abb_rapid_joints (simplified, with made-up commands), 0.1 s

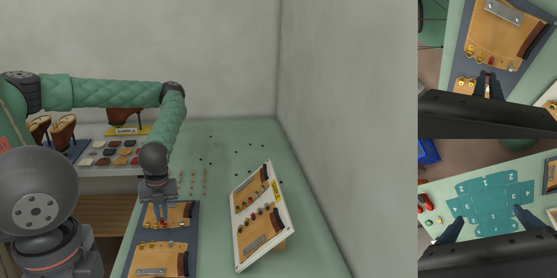R joints 6 105 1 122 106 -87 31, 548 -541 323, 0 0 -100, 0 100 0, 110. L joints 77 32 -92 125 76 -89 12, 553 -8 68, 0 0 -100, 99 15 0, 10. Torso joints 635. Base. Camera 734 -809 707, -3 90 -43, 100 1 -4
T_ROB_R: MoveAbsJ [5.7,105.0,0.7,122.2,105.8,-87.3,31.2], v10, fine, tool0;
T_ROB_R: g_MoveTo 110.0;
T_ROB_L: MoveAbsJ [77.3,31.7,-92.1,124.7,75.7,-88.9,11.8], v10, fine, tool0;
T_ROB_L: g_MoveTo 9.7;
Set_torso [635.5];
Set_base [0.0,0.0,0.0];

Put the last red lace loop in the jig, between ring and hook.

T_ROB_R: MoveAbsJ [5.7,105.1,0.8,122.2,106.0,-87.3,31.2], v10, fine, tool0;
T_ROB_L: MoveAbsJ [78.3,27.2,-92.8,122.1,76.4,-88.7,6.3], v300, fine, tool0;
T_ROB_L: g_MoveTo 0.0;
Set_torso [634.6];
